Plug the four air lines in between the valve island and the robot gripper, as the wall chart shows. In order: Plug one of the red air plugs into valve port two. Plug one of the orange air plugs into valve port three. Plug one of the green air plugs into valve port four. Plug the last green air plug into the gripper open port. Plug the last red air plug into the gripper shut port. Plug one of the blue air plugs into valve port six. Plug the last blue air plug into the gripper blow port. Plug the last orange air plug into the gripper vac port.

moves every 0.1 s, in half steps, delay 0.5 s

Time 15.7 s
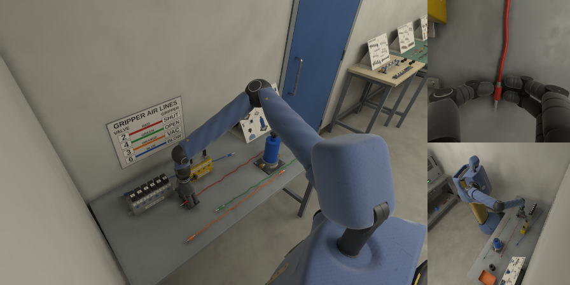C540 R460773452500600500570500428017t500480657i515519659m485519659e546627481

R501506498t500504500i500495500m500495500
R501506498t500498500i500495500m500501500
Rm500501500
Rt500499500i500500501m500499500
Rt500506497i500496498m500495498
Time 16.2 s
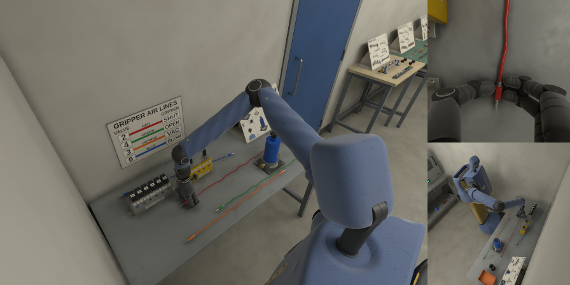C540 R460773452500600500570500428010t500483658i515516660m485516660e547627481

Rt500513494i500492496m500490496
Rt500516491i500488494m500487494
Ri500488494m500487494
Rt500514492
Rt500514492
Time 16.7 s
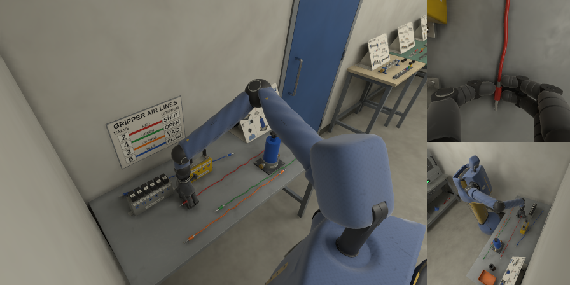C540 R460773452500600500570500428009t500482658i515513659m485515659e547627481

Ri500488494m500487494
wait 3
R501484498
R501460498500504500500
R499434497500522500500
R497422492500542500500e517470500
R482430480500554500500e497474492
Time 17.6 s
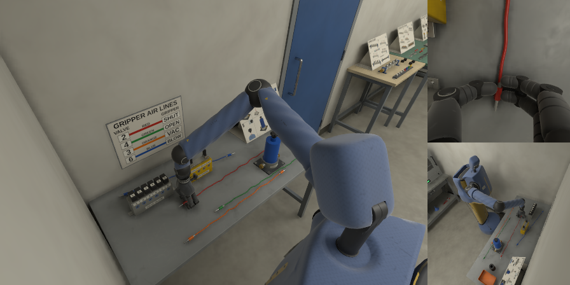C540 R460773452500600500570500428005t500486657i515512658m485514659e547627481

R466450462501558498500
R450472447501560498500
R437486436500560500500
R433494430500560500500
R436494429500560500500e427524466
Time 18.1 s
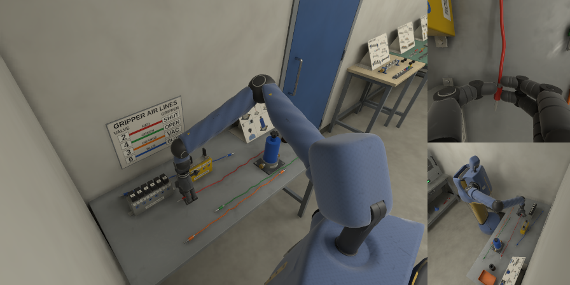C540 R460760451499600500553500415005t500486657i515512659m485514659e550620481

R435492431500560500500e430522465
R435492431500560500500e433526464
R436496435500560500500e433530462
R437502447500558500500e439534465
R444516478500556500500e456538476
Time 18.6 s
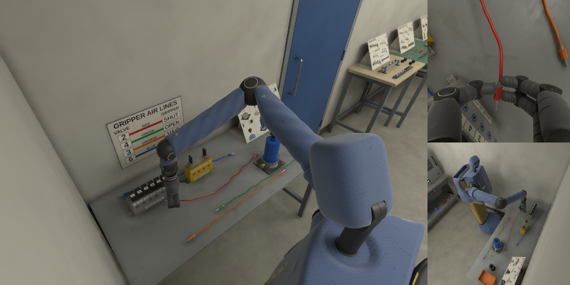C540 R445754436500600500498500400005t500486657i515512659m485514659e534624474

R455526510501550503500
R468526526501536503500
R476516527499520502500
R488508514500508500500
R495500502502502501500
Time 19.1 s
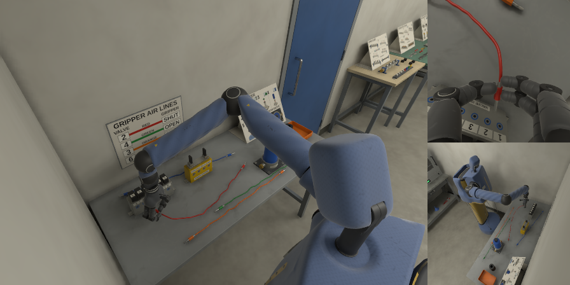C540 R429754421501600500450500414005t500486657i515512659m485514659e520629465

hold
hold
hold
hold
hold
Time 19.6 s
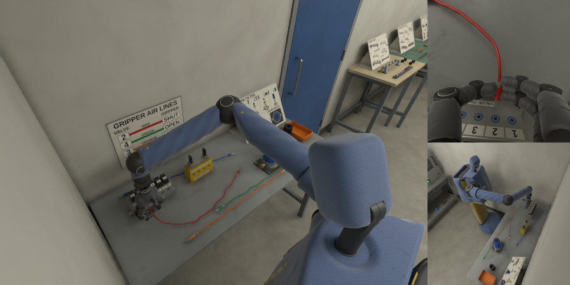C540 R420760425500600499427500432005t500486657i515512659m485514659e515636463

R494498504500498500500
R487498512500496500500
R483500515
R483500515
R485498516
